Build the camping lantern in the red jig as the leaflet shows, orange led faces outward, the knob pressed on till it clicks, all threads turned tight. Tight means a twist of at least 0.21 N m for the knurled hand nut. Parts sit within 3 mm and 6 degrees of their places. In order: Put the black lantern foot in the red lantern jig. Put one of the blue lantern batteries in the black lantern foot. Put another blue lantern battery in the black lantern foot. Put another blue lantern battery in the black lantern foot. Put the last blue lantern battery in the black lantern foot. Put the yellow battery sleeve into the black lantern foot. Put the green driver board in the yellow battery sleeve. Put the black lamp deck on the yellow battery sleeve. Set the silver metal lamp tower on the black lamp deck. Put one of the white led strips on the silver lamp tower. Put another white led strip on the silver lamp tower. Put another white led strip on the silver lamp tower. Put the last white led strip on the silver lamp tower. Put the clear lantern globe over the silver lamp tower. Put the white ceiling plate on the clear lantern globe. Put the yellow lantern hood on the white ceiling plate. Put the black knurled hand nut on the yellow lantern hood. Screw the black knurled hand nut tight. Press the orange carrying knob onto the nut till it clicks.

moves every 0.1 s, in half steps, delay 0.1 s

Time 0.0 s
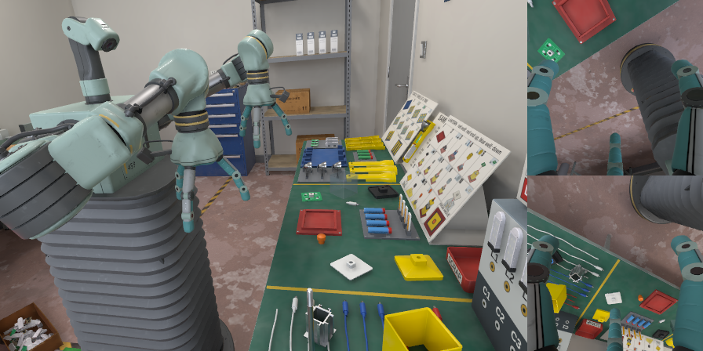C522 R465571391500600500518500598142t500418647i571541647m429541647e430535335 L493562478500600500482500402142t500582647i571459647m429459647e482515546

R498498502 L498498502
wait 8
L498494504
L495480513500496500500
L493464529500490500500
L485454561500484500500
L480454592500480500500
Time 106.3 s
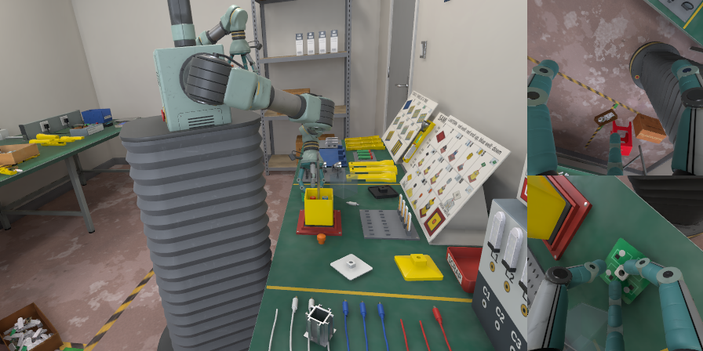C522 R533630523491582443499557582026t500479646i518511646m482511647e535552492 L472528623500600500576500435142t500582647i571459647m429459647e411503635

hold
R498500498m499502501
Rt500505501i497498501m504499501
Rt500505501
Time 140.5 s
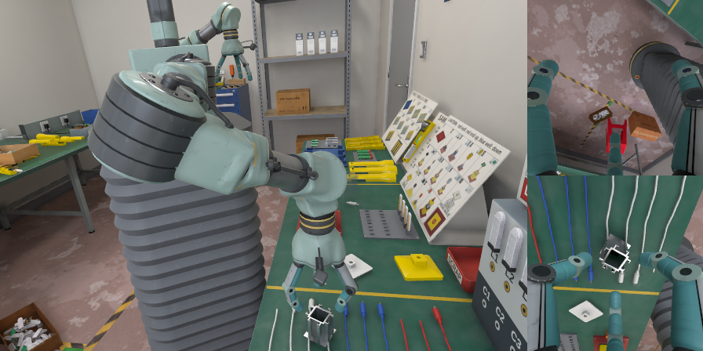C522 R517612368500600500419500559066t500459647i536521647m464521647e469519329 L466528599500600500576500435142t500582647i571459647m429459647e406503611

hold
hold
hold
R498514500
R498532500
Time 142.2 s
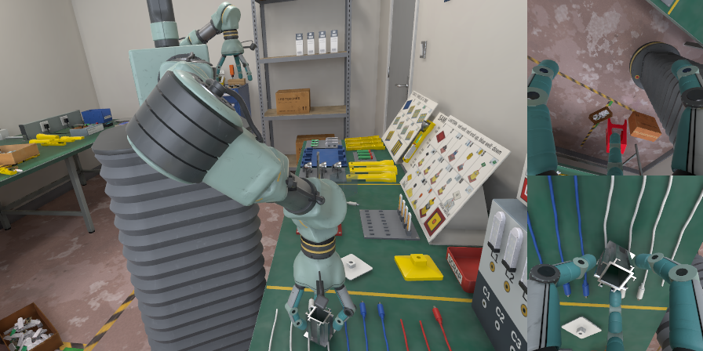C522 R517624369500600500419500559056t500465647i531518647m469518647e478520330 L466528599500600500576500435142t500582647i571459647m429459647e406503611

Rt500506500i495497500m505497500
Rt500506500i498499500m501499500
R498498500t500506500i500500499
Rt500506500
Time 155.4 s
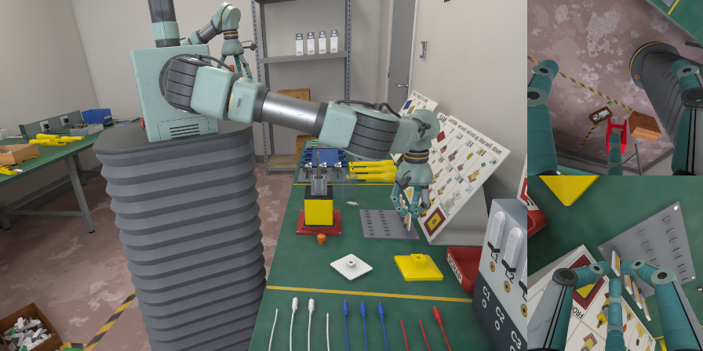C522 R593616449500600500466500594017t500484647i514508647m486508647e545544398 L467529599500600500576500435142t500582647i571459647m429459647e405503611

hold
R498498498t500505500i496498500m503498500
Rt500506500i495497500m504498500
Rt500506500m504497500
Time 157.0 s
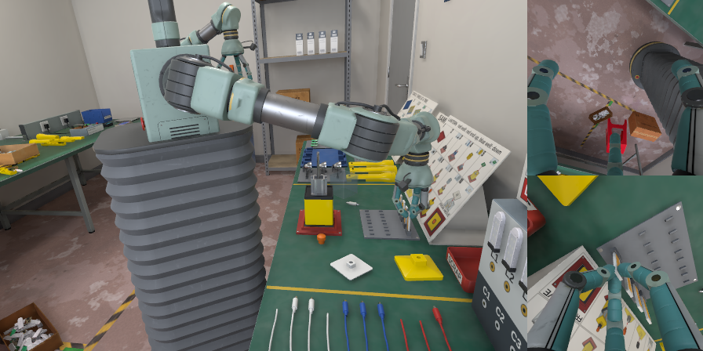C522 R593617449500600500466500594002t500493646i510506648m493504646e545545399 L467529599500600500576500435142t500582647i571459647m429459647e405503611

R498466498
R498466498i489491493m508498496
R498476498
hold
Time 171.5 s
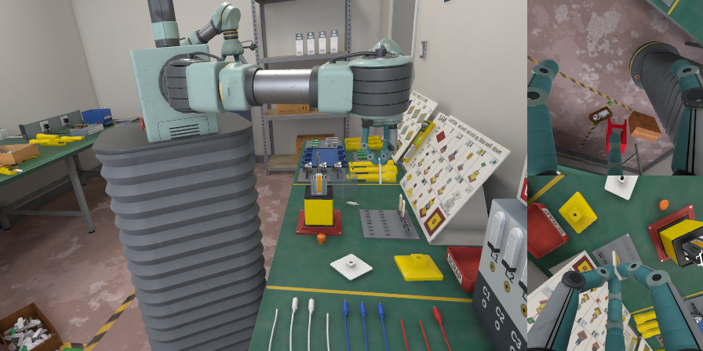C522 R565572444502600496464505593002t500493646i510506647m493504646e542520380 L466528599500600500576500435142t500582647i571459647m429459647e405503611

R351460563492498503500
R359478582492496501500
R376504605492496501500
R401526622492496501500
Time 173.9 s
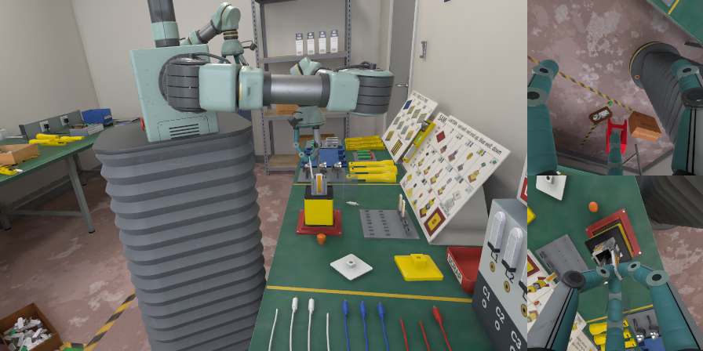C522 R528581479501599486459513590002t500493646i510506647m493504646e551528421 L466529599500600500576500435142t500582647i571459647m429459647e405503611

R503510488510500501500
R503510490510500501500
R501510492510500501500
R501510492508500501500
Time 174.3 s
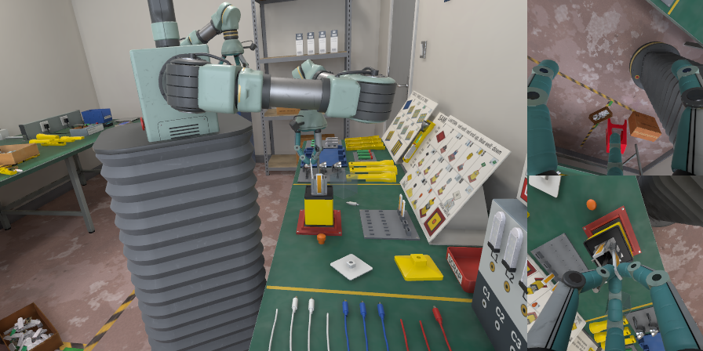C522 R529583478501600491459509591002t500493646i510506647m493504646e551531416 L466529599500600500576500435142t500582647i571459647m429459647e406503611

R501510492508500501500
R501512492508500501500
R501512492508500501500
R501512494
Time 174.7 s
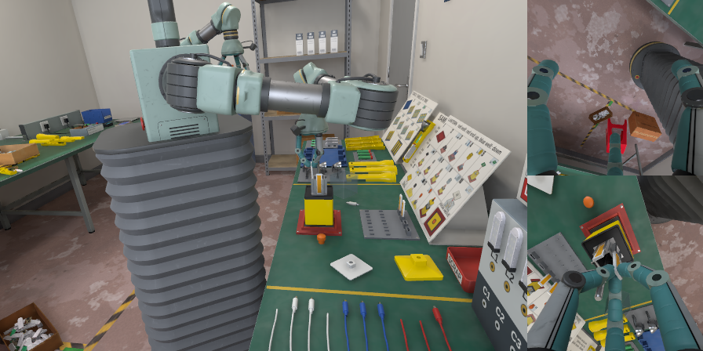C522 R529585477500600496459504591002t500493646i510506647m493504646e550534412 L466529599500600500576500435142t500582647i571459647m429459647e405503611

R500512496504500500500
R500512496
R498512496
R498512498
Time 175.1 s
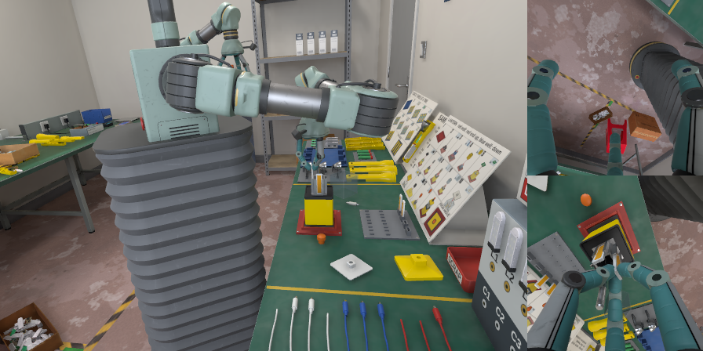C522 R530587476500600499459501591002t500493646i510506647m493504646e549537410 L466529599500600500576500435142t500582647i571459647m429459647e405503611

R498512498
R498512498
R498510498
hold
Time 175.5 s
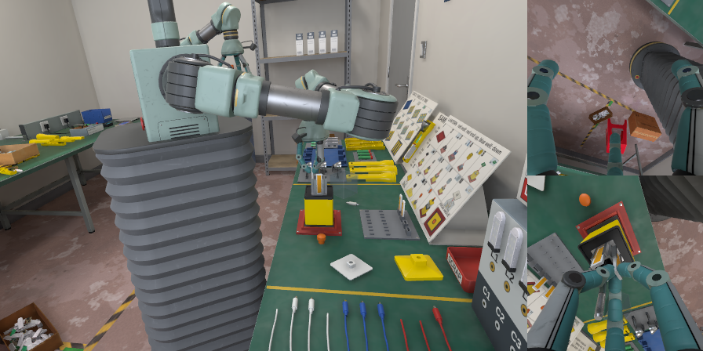C522 R529590476499600499459501591002t500493646i510506647m493504646e549538410 L466529599500600500576500435142t500582647i571459647m429459647e405503611

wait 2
Rt501504498i491492494m505501498
Rt500501499i497497498m502500499
Rt500499500i501500500m499500500
Rt500498500i502501500m498501500
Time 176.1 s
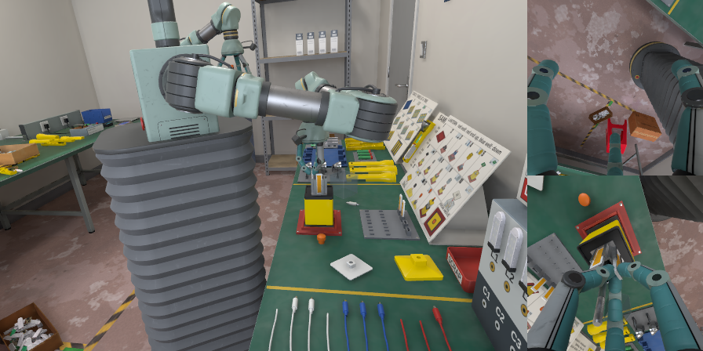C522 R529591476500600499459501591003t500492646i510506647m493504646e549539410 L466529599500600500576500435142t500582647i571459647m429459647e405503611

Rt500497500i503501500m497502500
Rt500496500i503502500m497503500
hold
Ri500501500
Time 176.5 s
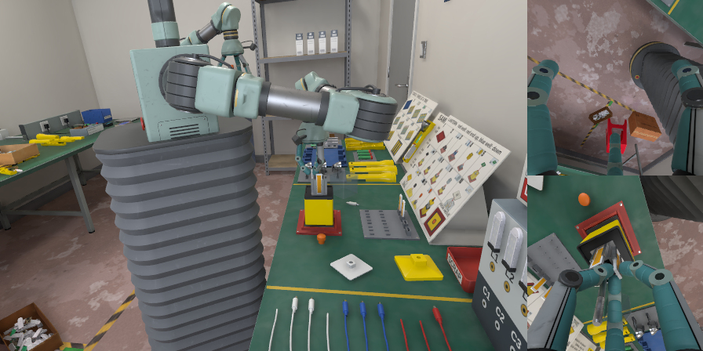C522 R529591476500600499459501591009t500489646i513507647m490505646e549539410 L466529599500600500576500435142t500582647i571459647m429459647e405503611

Rt500498500i499500500
Rm499500500
hold
hold
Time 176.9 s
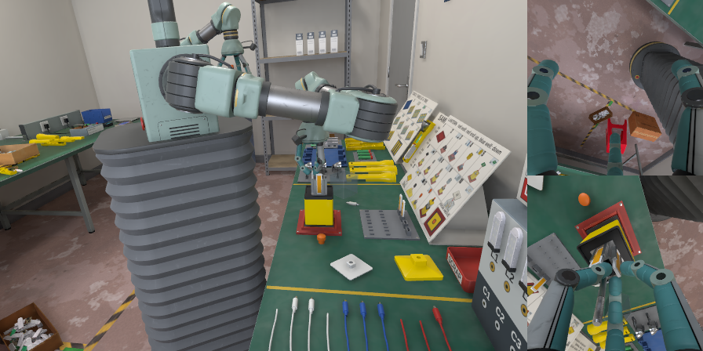C522 R529591476500600499459501591012t500486646i513508647m489507646e549539410 L466529599500600500576500435142t500582647i571459647m429459647e405503611

hold
R498474496
R498450496
R500416498
R502398498t500498500i501500499m498501500
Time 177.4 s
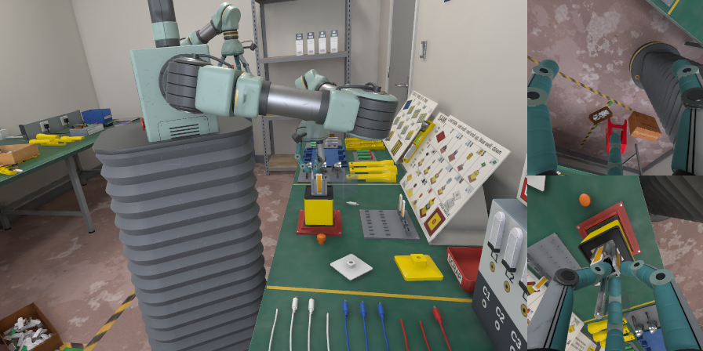C522 R529588476500600499459501591013t500486646i513508647m488507646e549537410 L466529599500600500576500435142t500582647i571459647m429459647e405503611

R523392496500502500500
R547402491t500498500
R588438485500504500500
R621476483500504500500
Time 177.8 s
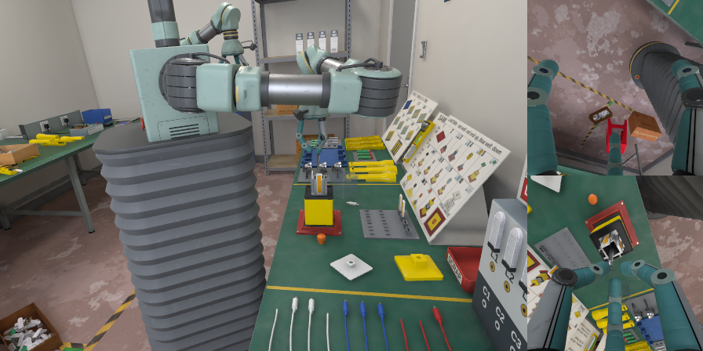C522 R533571476500600499460501591016t500484646i514508646m486508646e551525410 L466529599500600500576500435142t500582647i571459647m429459647e405503611

R641512479502506500500
R649530478
R647544477502504498500
R643554479500504498500
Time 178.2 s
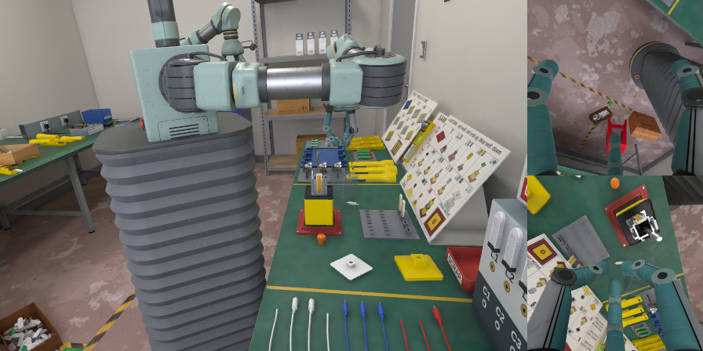C522 R554570474499600499462500593016t500484646i514508646m486508646e550521404 L466529599500600500576500435142t500582647i571459647m429459647e405503611

R639564481
R633574480500504496500
R625586481
R613600482500504496500
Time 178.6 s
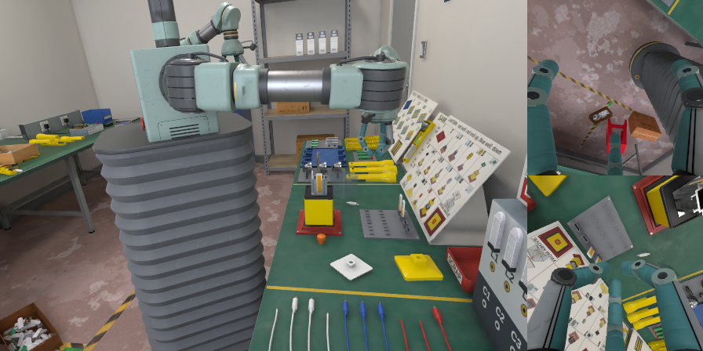C522 R578580471499600500464500593016t500484646i514508646m486508646e550524406 L466529599500600500576500435142t500582647i571459647m429459647e405503611

R588608485
R564610489500504498500
R537592494
R517570496
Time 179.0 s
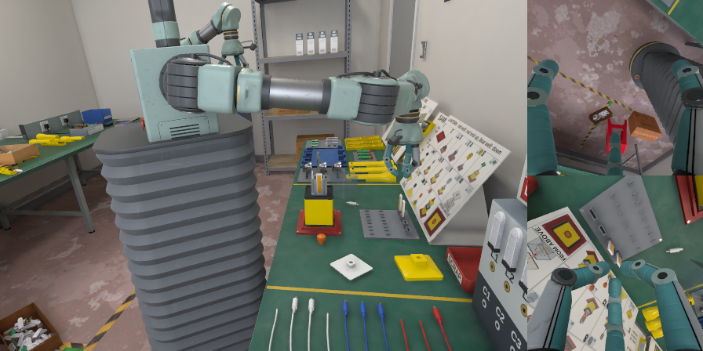C522 R594597469499600500466500594016t500484647i514508646m486508646e550532414 L467529599500600500576500435142t500582647i571459647m429459647e405503611

R504540498
hold
hold
hold
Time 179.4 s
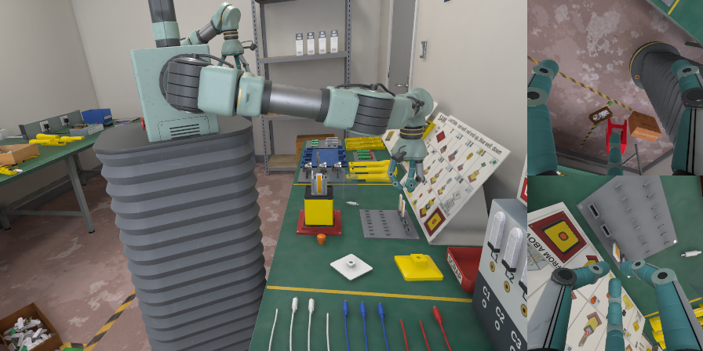C522 R597606469500600500467500594016t500484647i514508646m486508646e549538417 L466529599500600500576500435142t500582647i571459647m429459647e405503611

hold
hold
R498514498
R498532498500498500500
R496548498
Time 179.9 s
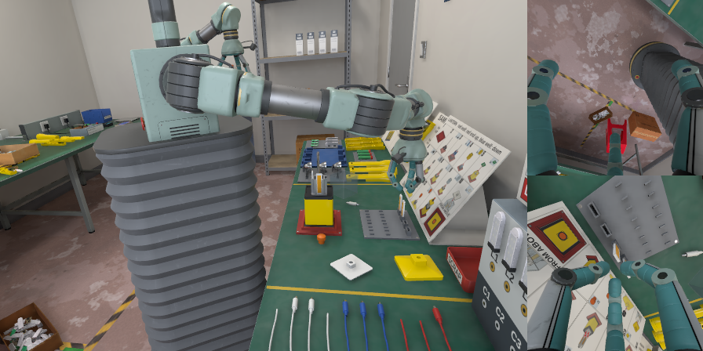C522 R597607469500600500467500594016t500484646i514508646m486508646e549538417 L466529599500600500576500435142t500582647i571459647m429459647e405503611

R496552500
R498548498
R498538498
R498522496
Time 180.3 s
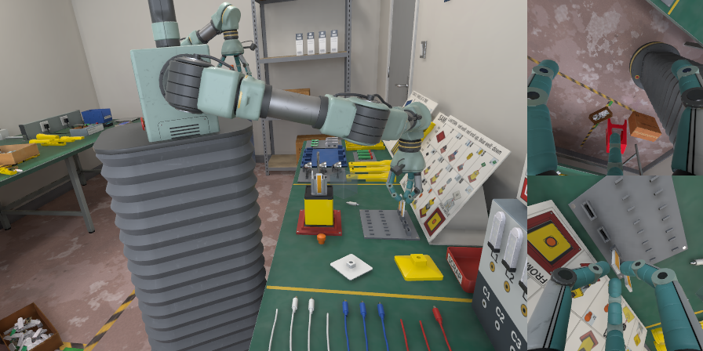C522 R597615469500600500466500594016t500484647i514508646m486508646e548543419 L466529599500600500576500435142t500582647i571459647m429459647e405503611

hold
R498500498
Rt500504500i497498500m503499500
Rt500505500i496498500m504498500
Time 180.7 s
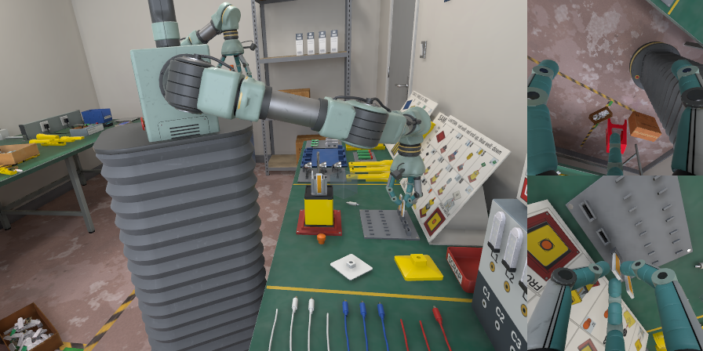C522 R597618469500600500466500594016t500484646i514508646m486508646e548545420 L466529599500600500576500435142t500582647i571459647m429459647e405503611

Rt500505500
Rt500505500i496498500m504498500
Rt500505500i496498500m504498500
Rt500501500i500500499m504498500
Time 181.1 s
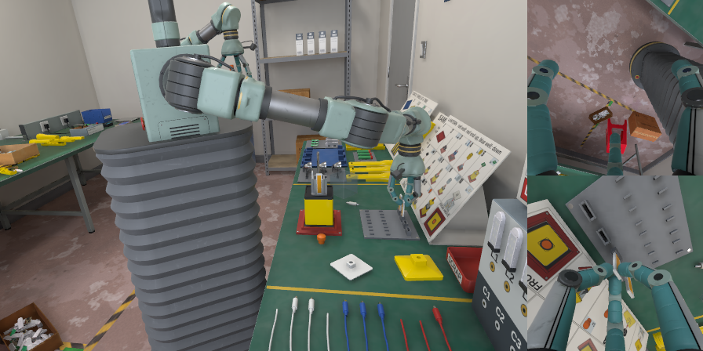C522 R597618469500600500466500594007t500489647i511506647m490506647e548545420 L466529599500600500576500435142t500582647i571459647m429459647e405503611

Rt500502498i496497497m503498498
Rt500505496i491495494m507496495
R498496498t500507496i488493494m508496495
R498492498i489494494m507498496
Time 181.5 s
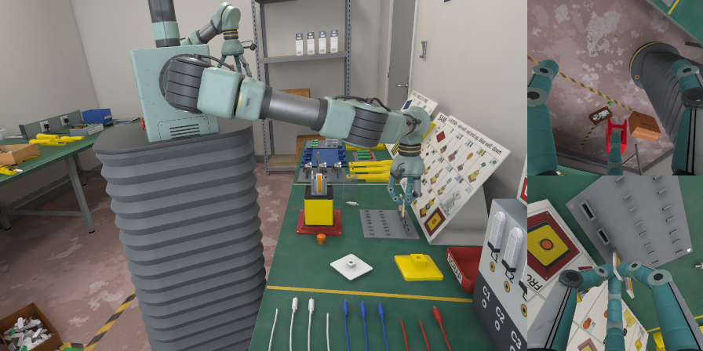C522 R597618469500600500466500594003t500491646i510506646m492503645e548545420 L466529599500600500576500435142t500582647i571459647m429459647e405503611

R498484498i490494495
R498474498i491494495
R498468498
R496466498m507499497
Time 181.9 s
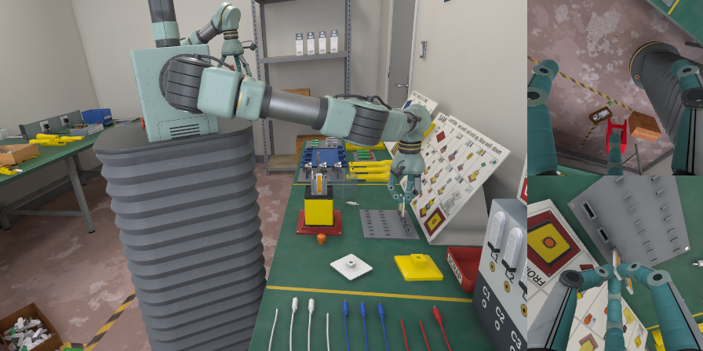C522 R597616469500600500466500594003t500492645i510506646m492503645e548544420 L466529599500600500576500435142t500582647i571459647m429459647e405503611

R496468496
R498476496
hold
hold
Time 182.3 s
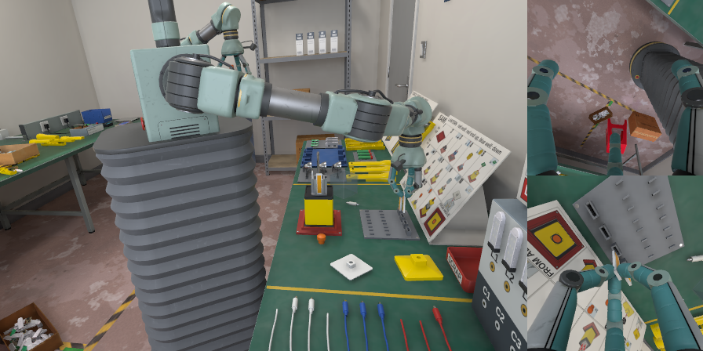C522 R597611469500600500466500594003t500492645i510506646m493503645e549541418 L466529599500600500576500435142t500582647i571459647m429459647e405503611

hold
R494474497502490500500
R492446499502476500500i491493495m507500497
R484408498504454500500
R476386499504436498500e511440471
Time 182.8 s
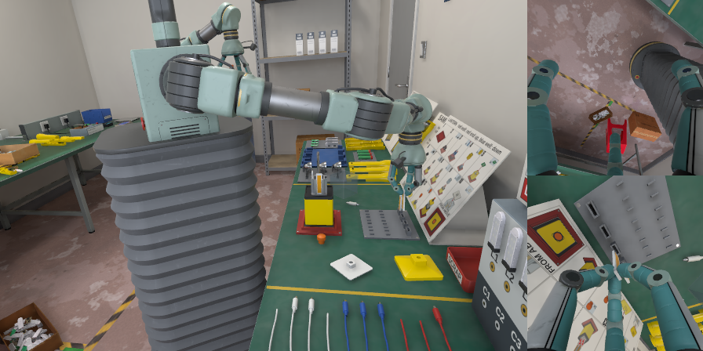C522 R596608469500600500462500592003t500492645i510506646m493504645e549539417 L467529599500600500576500435142t500582647i571459647m429459647e405503611

R462380498504422500500
R452386501504414498500
R443400502504410500500
R439412502504410498500
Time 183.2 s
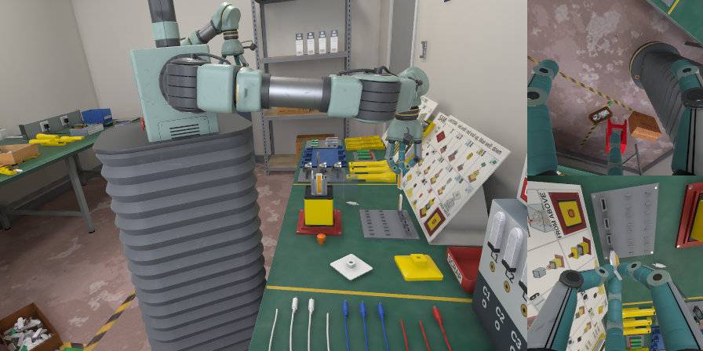C522 R592590469500600502428498570003t500492645i510506646m493504645e551528410 L466529599500600500576500435142t500582647i571459647m429459647e405503610

R436424501504410498500
R431432503504410498500t501504498i490492494m507501497
R429440503504410498500
R427448502504410496500
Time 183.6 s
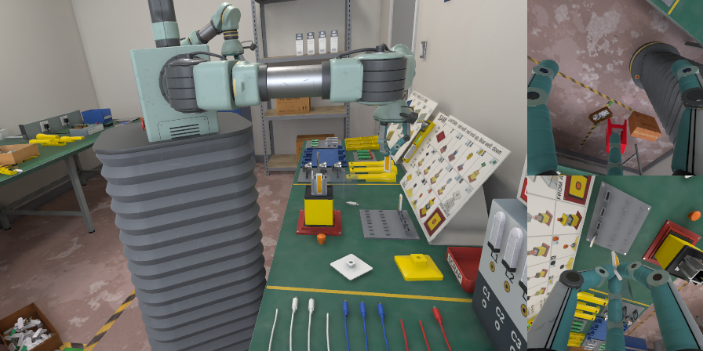C522 R581577470500600505403499524003t500492645i510506646m493504645e550519404 L466529599500600500576500435142t500582647i571459647m429459647e405503611

R427454502504410496500t500505498i490495495m506496496
R427460502504410496500
R427466502504410496500
R427472502505410494500
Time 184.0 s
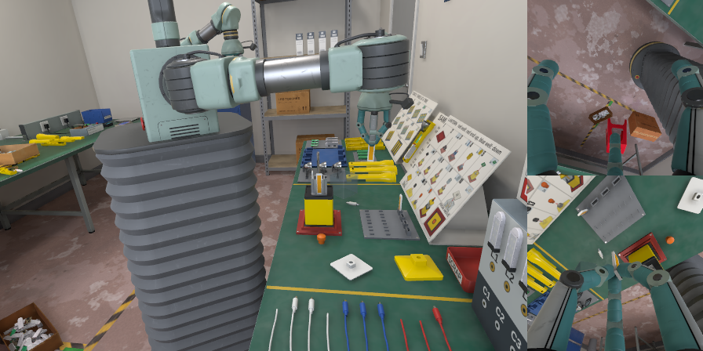C522 R569569471499600507404501472002t500492646i510506646m493503645e549513399 L466529599500600500576500435142t500582647i571459647m429459647e405503611

R427480502505410494500
R427484502505410494500
R429490503505410494500t500506497i491493495m507499496
R431494503507410493500
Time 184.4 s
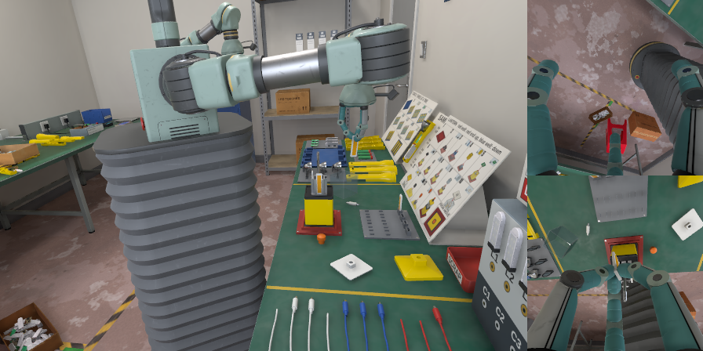C522 R558565472499600508431505428002t500492646i509506646m493503645e548509397 L466529599500600500576500435142t500582647i571459647m429459647e405503611

R435502503507410493500
R438510501507410493500
R441518502505410490500
R448528500507412491500
